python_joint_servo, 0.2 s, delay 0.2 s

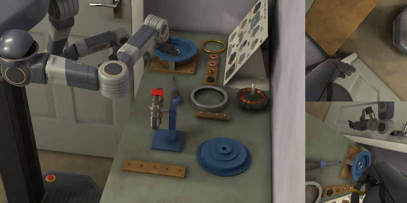R joints -2 88 -82 69 94 -56 -91, 515 202 1027, 65 34 -67, -69 63 -35, 0, tips 19 36 106, 19 53 108, 7 46 62, -10 43 56, -22 41 51. L joints -42 -16 75 103 4 -101 -40, 188 423 742, -71 19 -68, -69 1 73, 96, tips 15 12 123, 21 -106 124, 4 -106 125, -12 -107 122, -28 -104 102. Torso joints 572. Base. Camera 719 -1451 2082, -14 78 -61, 99 17 0
right.servo_j([-0.037, 1.543, -1.438, 1.201, 1.637, -0.971, -1.592])
right.gripper.move(0.000)
right.move_thumb(0.019, 0.036, 0.106)
right.move_index(0.019, 0.053, 0.108)
right.move_middle(0.007, 0.046, 0.062)
right.move_ring(-0.010, 0.043, 0.056)
right.move_little(-0.022, 0.041, 0.051)
left.servo_j([-0.729, -0.284, 1.311, 1.793, 0.068, -1.767, -0.698])
left.gripper.move(0.096)
left.move_thumb(0.015, 0.012, 0.123)
left.move_index(0.021, -0.106, 0.124)
left.move_middle(0.004, -0.106, 0.125)
left.move_ring(-0.012, -0.107, 0.122)
left.move_little(-0.028, -0.104, 0.102)
torso.move(0.572)
base.move(0.000, 0.000, 0.000)

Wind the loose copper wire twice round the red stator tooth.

right.servo_j([0.069, 1.709, -1.285, 1.419, 1.742, -1.164, -1.457])
right.move_thumb(0.021, 0.047, 0.101)
right.move_index(0.021, 0.043, 0.102)
right.move_ring(-0.011, 0.043, 0.056)
left.servo_j([-0.721, -0.286, 1.297, 1.781, 0.069, -1.752, -0.692])
torso.move(0.577)
